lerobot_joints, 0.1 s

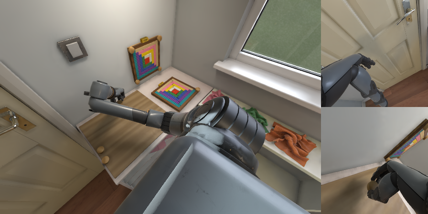R joints 26 20 -24 87 -9 -101 84, 613 -273 87, -1 0 -100, 47 -88 0, 27, tips 17 24 123, 25 67 124, 6 68 125, -14 43 56. L joints 1 45 24 119 49 -90 5, 495 472 236, 0 0 -100, -100 0 0, 96, tips 17 13 122, 29 -106 123, 6 -107 125, -18 -107 121. Torso joints 690. Base. Head -50 51. Camera 99 -58 640, 40 -49 -78, -77 -64 0
{"right_j1.pos": 26.2, "right_j2.pos": 19.9, "right_j3.pos": -23.9, "right_j4.pos": 87.1, "right_j5.pos": -8.6, "right_j6.pos": -100.8, "right_j7.pos": 83.5, "right_grip.pos": 28, "right_thumb_x.pos": 17.0, "right_thumb_y.pos": 23.7, "right_thumb_z.pos": 123.4, "right_index_x.pos": 25.3, "right_index_y.pos": 66.7, "right_index_z.pos": 124.4, "right_middle_x.pos": 5.6, "right_middle_y.pos": 68.4, "right_middle_z.pos": 124.6, "right_ring_x.pos": -13.5, "right_ring_y.pos": 42.5, "right_ring_z.pos": 56.3, "left_j1.pos": 0.7, "left_j2.pos": 45.1, "left_j3.pos": 23.6, "left_j4.pos": 118.5, "left_j5.pos": 49.4, "left_j6.pos": -89.7, "left_j7.pos": 5.3, "left_grip.pos": 100, "left_thumb_x.pos": 16.8, "left_thumb_y.pos": 12.6, "left_thumb_z.pos": 122.0, "left_index_x.pos": 29.1, "left_index_y.pos": -106.0, "left_index_z.pos": 123.5, "left_middle_x.pos": 5.6, "left_middle_y.pos": -106.9, "left_middle_z.pos": 124.6, "left_ring_x.pos": -18.0, "left_ring_y.pos": -107.0, "left_ring_z.pos": 121.0, "t1.pos": 690.4, "forward.pos": 0.0, "left.pos": 0.0, "turn_left.pos": 0.0, "pan.pos": -50.3, "tilt.pos": 50.9}

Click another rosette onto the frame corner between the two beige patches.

{"right_j1.pos": 22.8, "right_j2.pos": 24.2, "right_j3.pos": -19.8, "right_j4.pos": 89.5, "right_j5.pos": -6.5, "right_j6.pos": -97.8, "right_j7.pos": 79.3, "right_grip.pos": 13, "right_thumb_x.pos": 19.0, "right_thumb_y.pos": 43.9, "right_thumb_z.pos": 118.3, "right_index_x.pos": 24.4, "right_index_y.pos": 57.9, "right_index_z.pos": 122.4, "right_middle_x.pos": 5.6, "right_middle_y.pos": 58.4, "right_middle_z.pos": 121.4, "right_ring_x.pos": -13.4, "right_ring_y.pos": 42.2, "right_ring_z.pos": 56.5, "left_j1.pos": 0.6, "left_j2.pos": 45.1, "left_j3.pos": 23.6, "left_j4.pos": 118.5, "left_j5.pos": 49.4, "left_j6.pos": -89.7, "left_j7.pos": 5.3, "left_grip.pos": 100, "left_thumb_x.pos": 16.8, "left_thumb_y.pos": 12.6, "left_thumb_z.pos": 122.0, "left_index_x.pos": 29.1, "left_index_y.pos": -105.9, "left_index_z.pos": 123.5, "left_middle_x.pos": 5.6, "left_middle_y.pos": -106.9, "left_middle_z.pos": 124.6, "left_ring_x.pos": -18.0, "left_ring_y.pos": -107.0, "left_ring_z.pos": 121.0, "t1.pos": 690.4, "forward.pos": 0.0, "left.pos": 0.0, "turn_left.pos": 0.0, "pan.pos": -50.2, "tilt.pos": 50.9}
